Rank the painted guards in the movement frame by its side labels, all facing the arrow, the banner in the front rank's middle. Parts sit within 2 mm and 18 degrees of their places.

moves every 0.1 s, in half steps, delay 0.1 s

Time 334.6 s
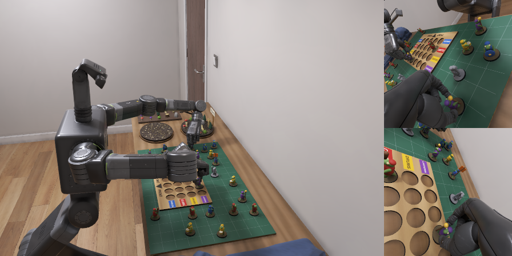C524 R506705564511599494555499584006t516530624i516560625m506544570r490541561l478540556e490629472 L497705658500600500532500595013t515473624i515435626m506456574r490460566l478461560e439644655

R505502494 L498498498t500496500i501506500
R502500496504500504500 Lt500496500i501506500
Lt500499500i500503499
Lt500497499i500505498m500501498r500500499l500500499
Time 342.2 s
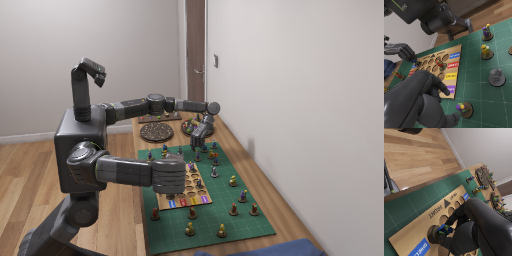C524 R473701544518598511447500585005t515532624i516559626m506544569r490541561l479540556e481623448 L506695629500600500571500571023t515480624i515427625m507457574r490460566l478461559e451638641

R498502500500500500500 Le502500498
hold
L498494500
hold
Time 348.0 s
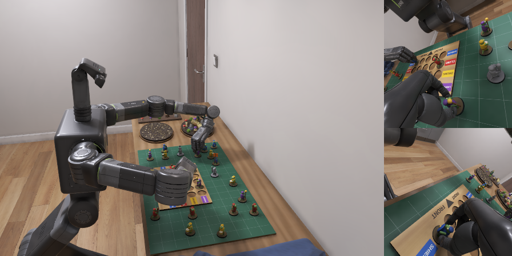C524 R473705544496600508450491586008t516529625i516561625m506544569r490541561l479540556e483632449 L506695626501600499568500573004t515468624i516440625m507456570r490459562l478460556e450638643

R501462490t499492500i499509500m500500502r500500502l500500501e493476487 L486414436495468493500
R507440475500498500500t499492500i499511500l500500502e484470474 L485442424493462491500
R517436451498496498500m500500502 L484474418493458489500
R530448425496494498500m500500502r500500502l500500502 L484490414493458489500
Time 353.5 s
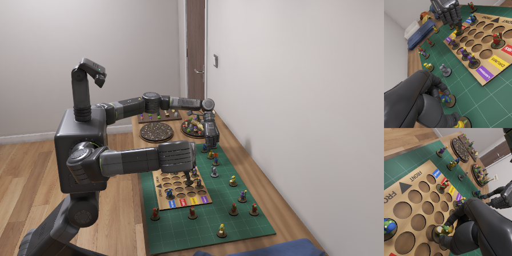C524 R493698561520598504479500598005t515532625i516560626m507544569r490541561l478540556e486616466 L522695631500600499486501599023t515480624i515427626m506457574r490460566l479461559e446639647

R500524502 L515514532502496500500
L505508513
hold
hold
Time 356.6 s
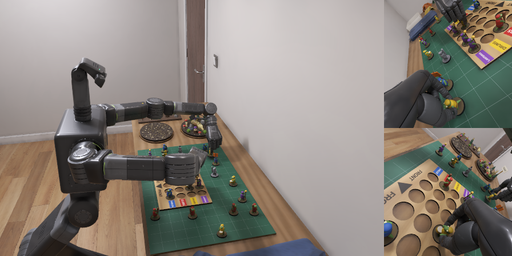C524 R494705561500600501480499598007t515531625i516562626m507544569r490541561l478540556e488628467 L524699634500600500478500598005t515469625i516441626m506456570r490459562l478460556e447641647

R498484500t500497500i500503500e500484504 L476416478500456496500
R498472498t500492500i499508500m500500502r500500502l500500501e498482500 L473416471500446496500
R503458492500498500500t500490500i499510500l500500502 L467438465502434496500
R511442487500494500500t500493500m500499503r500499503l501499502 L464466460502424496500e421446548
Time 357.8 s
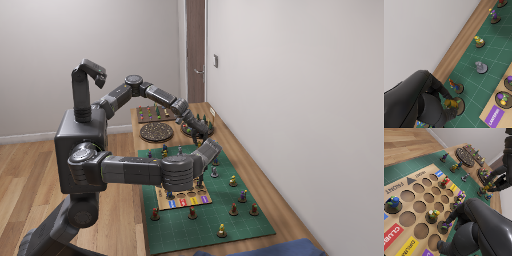C524 R505692551500600501464499593023t515521625i515574626m507544574r490540566l478539559e487627460 L508683618501600509401499515005t515469625i516442626m506456570r490459562l478460556e422619665

R554498445500476500500 L464496456506408499500e571478449
R556500443498476500500 L462498454508406501500
R556496445500474500500 L462496454508406503500
R556500445498474500500 L460500456506404505500e587478412
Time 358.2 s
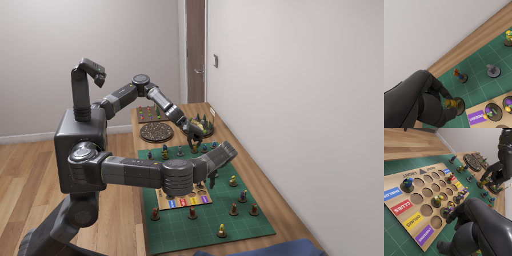C524 R518692539500600500447500585023t515521625i515574626m507544574r490540566l478539559e487632461 L500683609494599511414501449005t515469625i516442626m506456570r490459562l478460556e437616654

R556498447500474500500 L462500458505404507500e579478409
R556496447498474498500 L460498458505404509500e568464402
R554496447498476498500 L462524460503410508500e562484408
R554500447498476500500 L465560464503418508500e555504417
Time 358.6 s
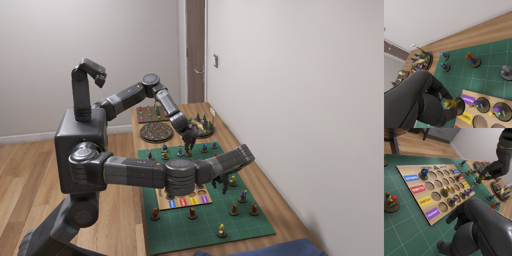C524 R528692530500600500435500576023t515521625i515574626m507544574r490540566l478539559e488634464 L494683602485599508454500411005t515469625i516442626m506456570r490459562l478460556e448612641

R551502451498476500500 L471578473501436506500e544526440
R547506456498478500500 L480576482500454504500
R535510467498482498500 L487558491500474502500
R524516476498488498500 L492540497500488502500
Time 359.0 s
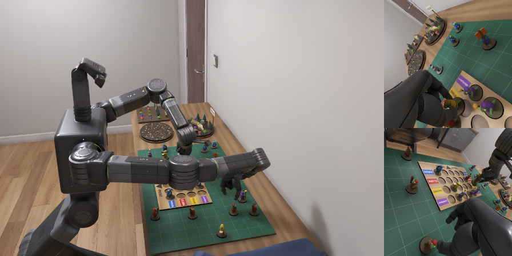C524 R539694520500600500423500564023t515521625i515574626m507544574r490540566l478539559e490637478 L489699596479598502493500400005t515469625i516442626m506456570r490459562l478460556e457617628

R512512485 L496518500
R503506492500498500500
hold
hold
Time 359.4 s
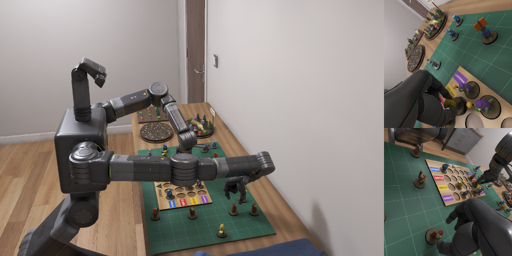C524 R541695518500600500422500562023t515521625i515574626m507544574r490540566l478539559e490639484 L488702596479598502495500400005t515469625i516442626m506456570r490459562l478460556e458619628

hold
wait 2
R494496503 L498498502
hold
L498498502
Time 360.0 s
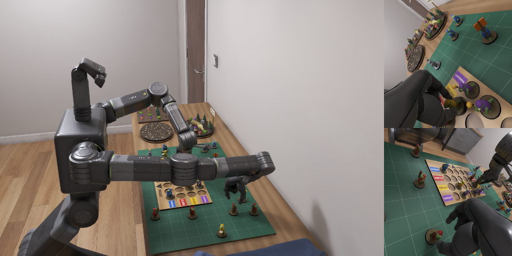C524 R540695518500600500421500562023t515521625i515574626m507544574r490540566l478539559e490638483 L488702596479598501494500400005t515469625i516442626m506456570r490459562l478460556e458619628

hold
hold
R494514499500496500500t500505500i500494500 L500506504496498502500
R494532499500494500500t500506500i500492500 L499512506492498501500
R494542501500494500500t500506500 L504512504492498499500
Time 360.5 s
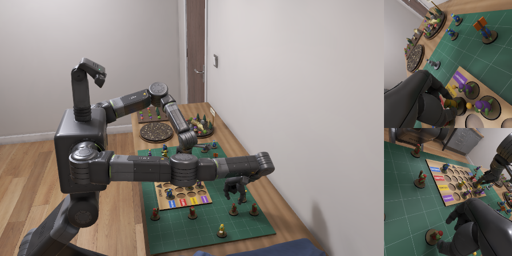C524 R540698518500600500420500560018t515524625i515569626m507544574r490540566l478539559e490640485 L489703597478598499495498400005t515469625i516442626m506456570r490459562l478460556e457620629

R496540502t500505500i500492500 L504504502494500495500
R496530500t500505500i501492500e498520524 L498502500498500484500
R496520498t500505500i501492500e498514518 L488504501499500474500e490488517
R496508500t500505499i501492499e499508512 L484504500499500472500
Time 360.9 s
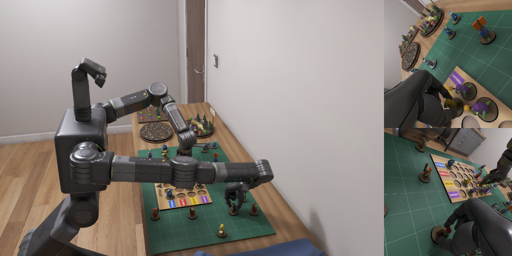C524 R540705518500600500420500559008t515529625i515561626m507544574r490540566l478539559e490644489 L489704597485599497495496400005t515469625i516442626m506456570r490459562l478460556e457621631

Rt500505499i501492499e499504508 L486504501498500476500
Ri501495498 L490502501499500486500
Ri501495498m500500498r500500498l501500498
Rm500500497r500500497
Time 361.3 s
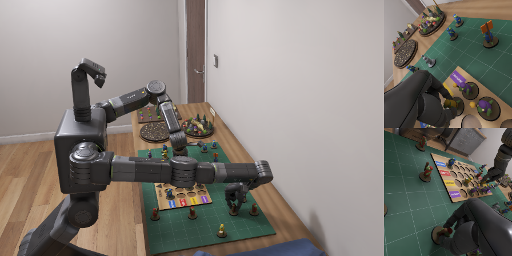C524 R540705518500600500419500559006t515530625i516558626m507544574r490540566l478539559e490645490 L487705597499600496495496400005t515469625i516442626m506456569r490459562l478460556e455619633

Rl501500497
Rm500500497r500500498
R496492500 Lt500498499i500501499
R496480500 Lt499500500i500501500
R492466503500504500500 Lt500501500i500499500
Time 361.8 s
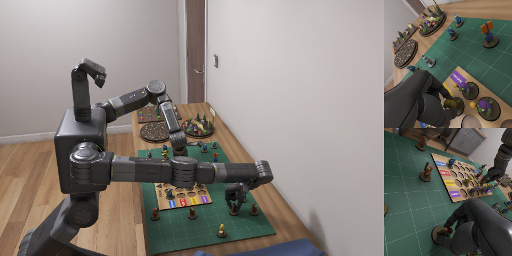C524 R540705518500600500420500559006t515530625i516558626m507544570r490540562l479539556e490644488 L488705597499600496495496400006t515470625i516441625m506456569r490459562l478460556e455619633

R485452509500512498500 Lt500502500i500498500
R477444514500520498500 Lt501502500i500497500
R466446521502532496500 L498492500t500503500i499496500
R453456529504542496500 L498484500t500507500i499490500m500500502r500500502l500500501
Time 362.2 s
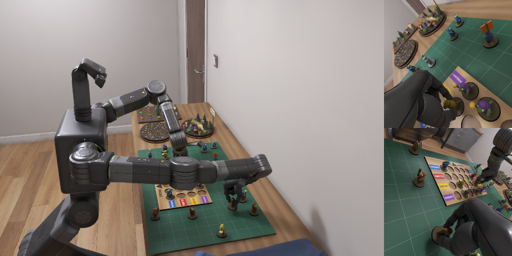C524 R538696520501600500426501567006t515530625i516558626m507544570r490540562l479539556e490636472 L488705597499600496495496400009t515472625i516440626m506456569r490459562l478460556e454618634

R444466535504550496500 L500476502t500509500i499487500l500501502
R435478544505560494500e470472402 L503464510t500506500m500500502r500500502l501501503
R427490551505570492500e465468410 L508450521i500495500m500500502r500500502
R422496555505574492500e465458426 L513448531m500500502
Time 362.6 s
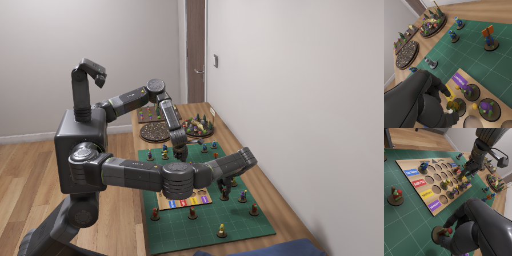C524 R527691527505600501454502589006t515530625i516558626m507544570r490540562l479539556e484630452 L488700598499600496495496400023t515480625i515427626m506456571r490459564l479461558e452615635

R431496549505566494500e474448457 L518460540500502498500m500500502l500500501
R437500544503560494500 L521478548m500500502
R443498543503556494500 L523484551502502500500
R446498539502550496500 L523490551502502500500
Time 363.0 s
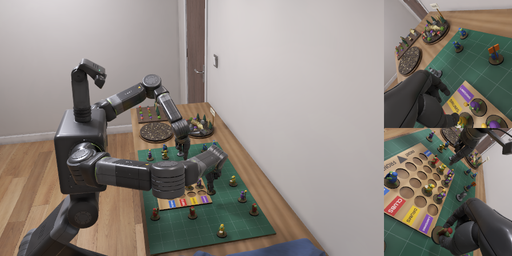C524 R516691535510600499492502600006t515530625i516558626m507544570r490540562l479539556e480622447 L491693605499600496494496400024t515480625i515427626m506457573r490459565l479461559e449612639

R452498533502544496500e496428536 L521494548r500501501
R455498530500542496500t501505499i500496499r500501499l500501499e501452534 L521498546502502498500
R457498530498540496500e507484527 L521498546
R457498532498542496500e516518520 L523498547
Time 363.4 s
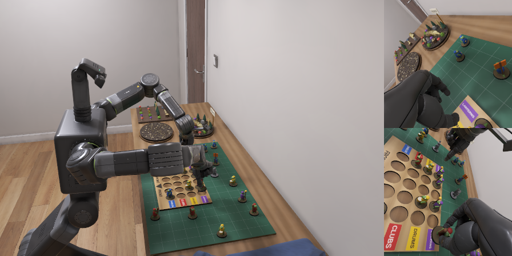C524 R507691542512599496523501597006t515530625i516558626m507544570r490541562l479539556e479609451 L496692614499600497493497400023t515480625i515427626m506457574r490460566l479461560e446612643

R448500539498554496500e529546533 L528496559500502498500
R437498548499568494500e539552568 L535498574502504498500e486502517
R430500555497576494500 L541498589
R428502559497576492500 L550496600502504498500
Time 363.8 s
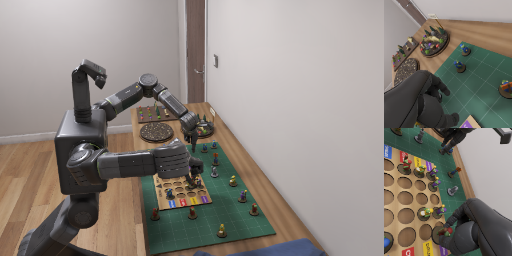C524 R497692549512599490554502584005t515531625i516558626m507544570r490541561l479540555e484616459 L502692626499600498491498400023t515480625i515427626m506457574r490460566l479461560e443614647

R433524552497568494500 L548506603502504498500e487532525
R448544539496554496500 L547512597502504498500
R470550521496534498500 L538518578502504498500
R485542507498516500500 L531520555
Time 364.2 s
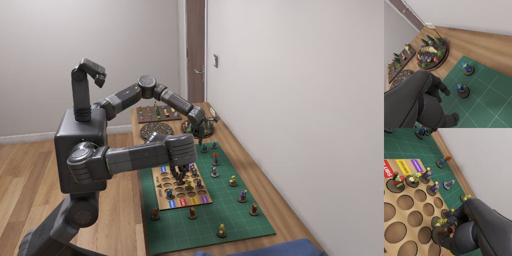C524 R484695559511598483586500552005t515531625i516558626m507544570r490541561l479540555e489621486 L511693645500600499489499401023t515480625i515427626m506457574r490460566l479461560e441617651

R496524498 L519514532
R498510496 L507506513502500498500
hold
hold
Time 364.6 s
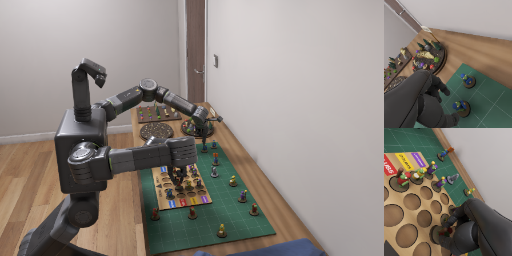C524 R482702560509598482589500545005t515531625i516558626m507544570r490541561l479540555e490626491 L516697654500600500487500401023t515480625i515427626m506457574r490460566l479461560e441621651

hold
hold
hold
R500498496 L499496494
R501498494 L499496492
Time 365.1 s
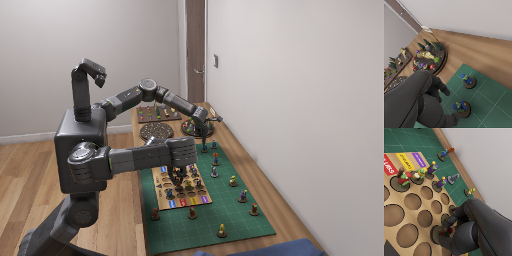C524 R482702560509598481589500546005t515531625i516558626m507544570r490541561l479540555e490626491 L516697654500600500488500401023t515480625i515427626m506457574r490460566l479461560e441621651

hold
R500498496
hold
hold
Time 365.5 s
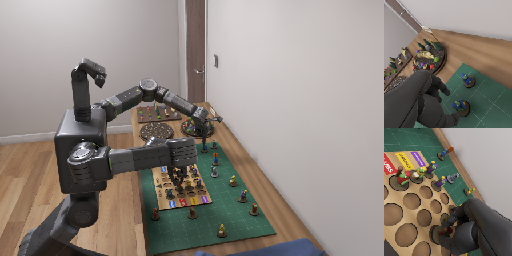C524 R483702559509598481589500546005t515531625i516558626m507544570r490541561l479540555e490626491 L516697653500600500488500401023t515480625i515427626m506457574r490460566l479461560e441621651

R500506500500504500500 L498512500500502500500t501496500i500502500
R502512502500508502500 L498526502t501493500i500506500
R500512504e501506510 L498536502
R498506504504504504500e500502502 L500536500t500494500i500506500
